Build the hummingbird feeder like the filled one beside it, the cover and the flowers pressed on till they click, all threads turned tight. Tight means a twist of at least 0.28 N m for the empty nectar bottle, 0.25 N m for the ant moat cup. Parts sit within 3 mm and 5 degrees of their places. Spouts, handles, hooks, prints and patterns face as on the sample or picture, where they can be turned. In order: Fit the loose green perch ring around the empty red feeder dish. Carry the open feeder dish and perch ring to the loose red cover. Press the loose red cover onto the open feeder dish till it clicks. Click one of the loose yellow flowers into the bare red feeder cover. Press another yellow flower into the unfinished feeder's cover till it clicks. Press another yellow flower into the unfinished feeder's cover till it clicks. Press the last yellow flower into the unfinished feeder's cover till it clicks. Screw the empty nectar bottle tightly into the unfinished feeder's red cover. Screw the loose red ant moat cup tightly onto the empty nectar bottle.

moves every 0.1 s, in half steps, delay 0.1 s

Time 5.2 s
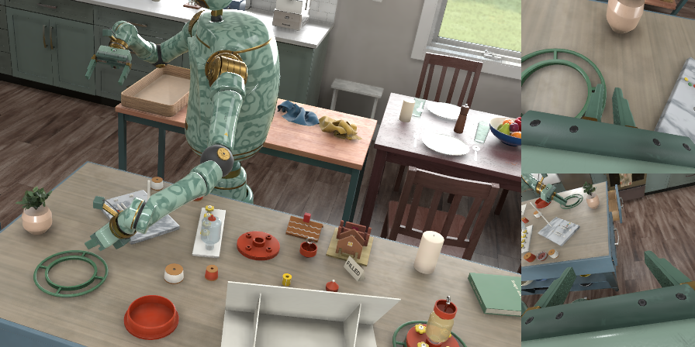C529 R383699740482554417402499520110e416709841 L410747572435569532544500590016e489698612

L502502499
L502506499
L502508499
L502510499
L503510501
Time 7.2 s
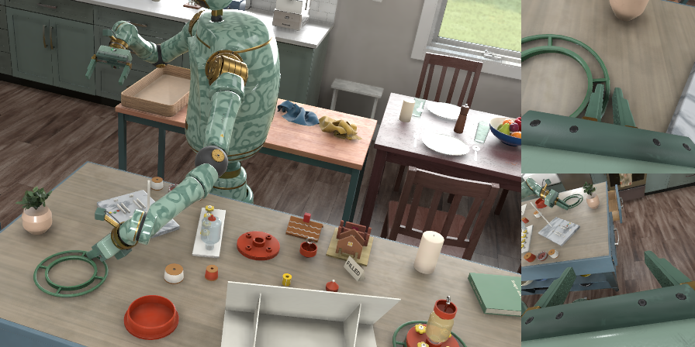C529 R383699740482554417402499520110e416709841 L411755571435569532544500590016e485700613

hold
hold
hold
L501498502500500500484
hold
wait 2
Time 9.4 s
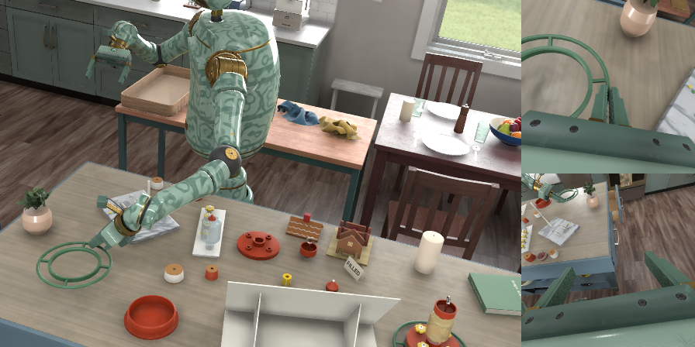C529 R383699740482554417402499520110e416709841 L413744567431570520528500596006e495698612

L525480436498434501500e543522518
L526478438498434501500e535516516
L529480439500434500500e524514514
L529480439500434500500
L529482439500434500500
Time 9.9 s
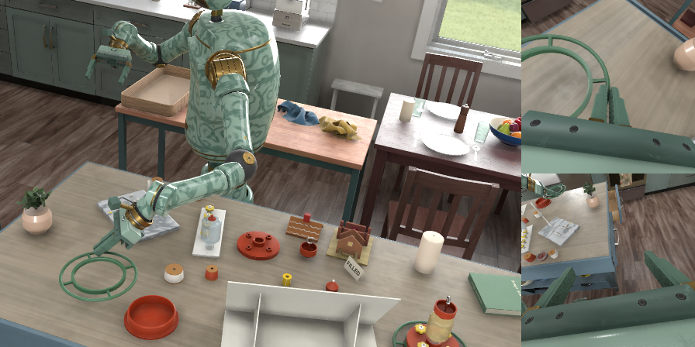C529 R383699740482554417402499520110e416709841 L419738551431570480471500596006e506702616

L532484439500434500500
L534488440500434500500
L534492443499434498500e489480486
L532494444499436498500e487460475
L530494452499446498500e485452471
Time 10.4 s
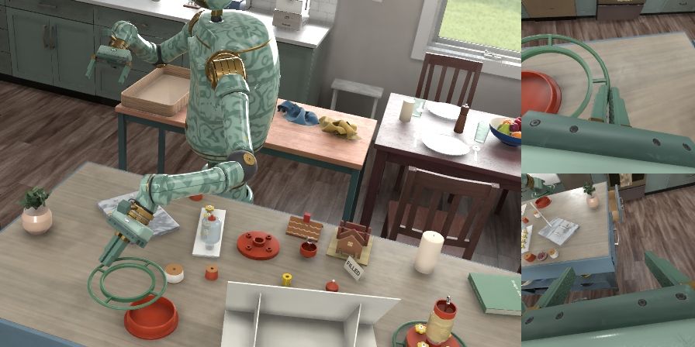C529 R383699740482554417402499520110e416709841 L427734536454570445423499564006e505702616

L528496460500454500500e483456475
L520498472500466500500e484466481
L512500481500478500500e487476487
L507500491500488500500e493488492
hold
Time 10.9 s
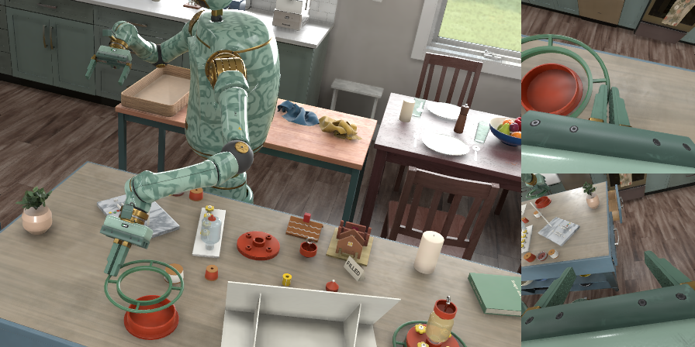C529 R383699740482554417402499520110e416709841 L433734526476570432406500533006e501692610

hold
hold
L508514493e500496500
L513530487e499494498
L518542480e496494498
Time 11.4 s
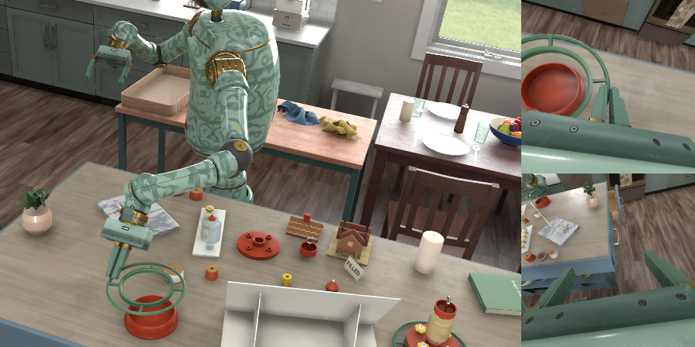C529 R383699740482554417402499520110e416709841 L434736525478570432405500531006e501691610

L520546479e492498498
L514540485e490502499
L508532493e488506500
L504528500
L503528501
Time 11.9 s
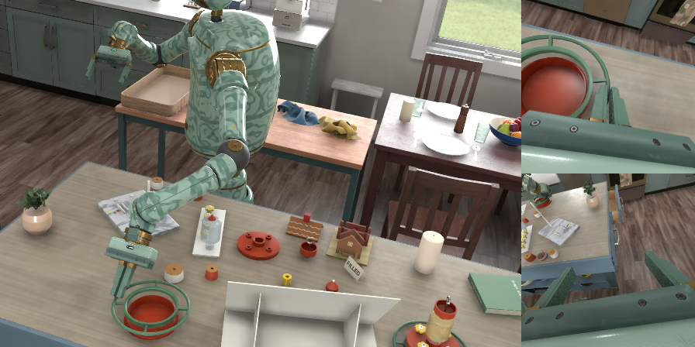C529 R383699740482554417402499520110e416709841 L437746521478570432405500531006e499691609

L501530502
L500526500
L500516500
hold
hold
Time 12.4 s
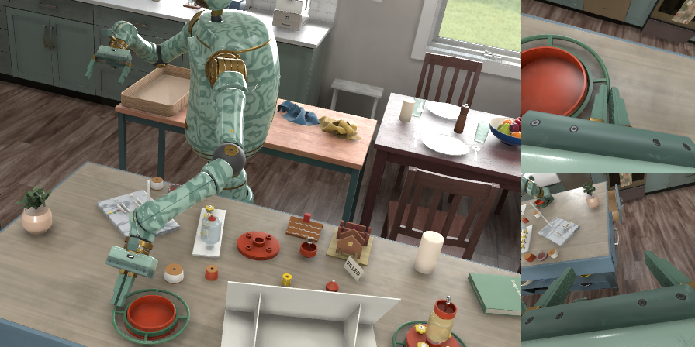C529 R383699740482554417402499520110e416709841 L438753521478570432405500531006e496695611

hold
hold
L500500500500502500510
Le501494497
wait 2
L501498502
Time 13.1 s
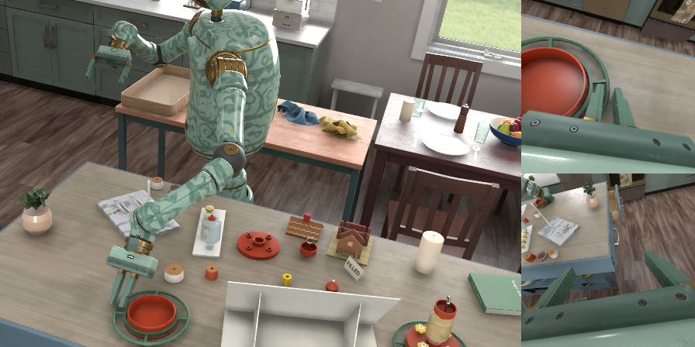C529 R383699740482554417402499520110e416709841 L438753521477570432405500531016e496695611

L501482502
L504464500
L519458493
L535464489502500499500
L540480488
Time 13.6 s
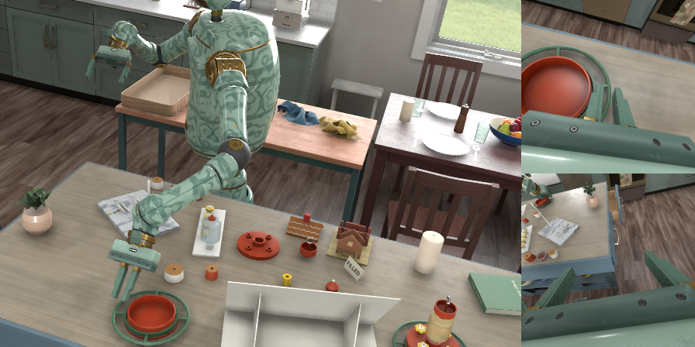C529 R383699740482554417402499520110e416709841 L440746521477570432405500531016e500691609

L534492491502500499500
L520500495
L508500498
hold
hold
hold
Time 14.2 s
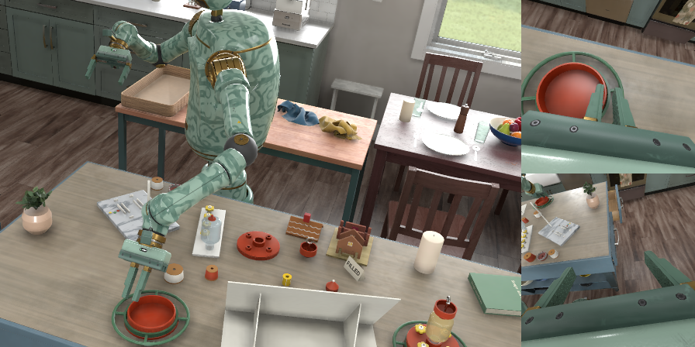C529 R383699740482554417402499520110e416709841 L446745519478571433405500532016e504686608

hold
hold
L501500502
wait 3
L500512500
L499524498
L499528498
